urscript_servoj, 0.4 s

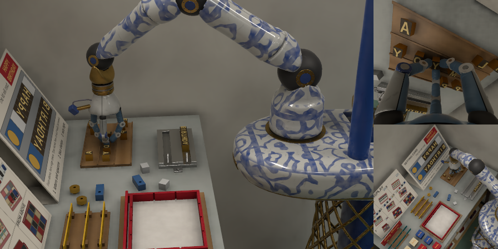R joints -1 47 -22 88 22 49 68, 571 -121 32, 0 1 -100, -11 -99 0, 14, tips 0 -16 146, 14 9 145, -11 7 145. Torso joints 527. Base. Camera 454 1406 851, -6 -89 -46, -100 8 -2
servoj([-0.0250, 0.8273, -0.3879, 1.5357, 0.3835, 0.8574, 1.1809])
rq_move(230)
set_thumb([0.000, -0.016, 0.146])
set_index([0.014, 0.009, 0.145])
set_middle([-0.011, 0.007, 0.145])
set_torso([0.527])
set_base([0.000, 0.000, 0.0000])

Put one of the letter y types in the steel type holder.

servoj([-0.0302, 0.8010, -0.3962, 1.5407, 0.3748, 0.8780, 1.1846])
rq_move(255)
set_thumb([0.000, -0.012, 0.145])
set_index([0.009, 0.004, 0.143])
set_middle([-0.008, 0.005, 0.144])
